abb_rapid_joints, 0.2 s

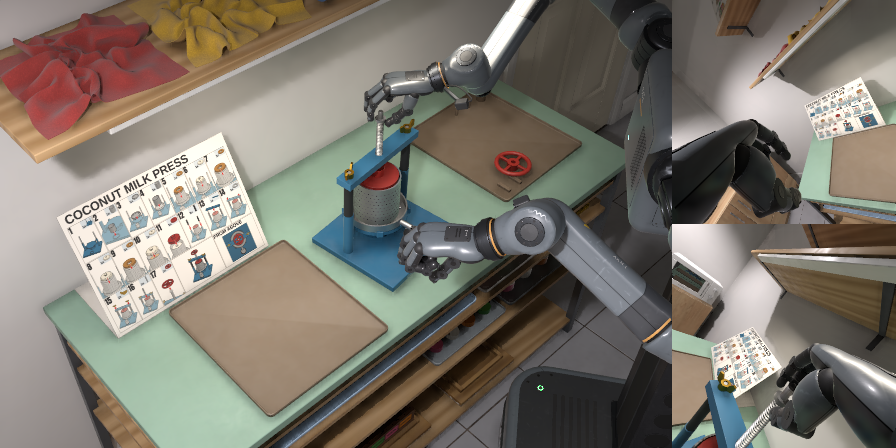R joints 94 73 -111 120 5 -43 110, 637 -113 1137, 46 10 -88, 86 18 47, 27, tips 17 25 123, 25 68 124, 6 68 125, -13 40 67. L joints -24 71 39 137 61 -62 32, 488 397 1233, 34 0 -94, -94 0 -34, 24, tips 17 -18 124, 26 -74 125, 6 -44 75, -13 -40 66. Torso joints 753. Base. Camera 429 1316 2236, 15 -70 -70, -98 -21 0
T_ROB_R: MoveAbsJ [93.6,73.3,-110.7,119.7,5.3,-43.1,110.3], vmax, fine, tool0;
T_ROB_R: g_MoveTo 26.5;
T_ROB_R: Set_thumb [16.8,25.1,123.1];
T_ROB_R: Set_index [25.5,68.3,124.4];
T_ROB_R: Set_middle [5.6,67.9,124.8];
T_ROB_R: Set_ring [-13.1,40.2,66.7];
T_ROB_L: MoveAbsJ [-24.5,71.4,39.0,137.3,61.1,-61.7,32.5], vmax, fine, tool0;
T_ROB_L: g_MoveTo 24.0;
T_ROB_L: Set_thumb [16.7,-18.4,123.6];
T_ROB_L: Set_index [26.0,-73.9,124.8];
T_ROB_L: Set_middle [5.6,-43.9,74.9];
T_ROB_L: Set_ring [-13.1,-40.4,66.4];
Set_torso [753.4];
Set_base [0.0,0.0,0.0];

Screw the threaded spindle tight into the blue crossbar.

T_ROB_R: MoveAbsJ [81.7,78.5,-99.4,109.8,-8.6,-10.3,106.3], vmax, fine, tool0;
T_ROB_R: g_MoveTo 25.8;
T_ROB_R: Set_thumb [17.0,26.0,124.1];
T_ROB_R: Set_index [25.3,67.6,125.1];
T_ROB_R: Set_middle [5.6,67.3,124.7];
T_ROB_R: Set_ring [-13.2,40.4,66.0];
T_ROB_L: MoveAbsJ [-24.5,71.4,38.8,137.3,60.9,-61.6,32.5], vmax, fine, tool0;
T_ROB_L: g_MoveTo 24.5;
T_ROB_L: Set_thumb [16.8,-17.8,123.6];
T_ROB_L: Set_index [25.4,-73.5,124.8];
T_ROB_L: Set_middle [5.6,-43.9,75.0];
T_ROB_L: Set_ring [-13.2,-40.4,66.5];
Set_torso [754.2];
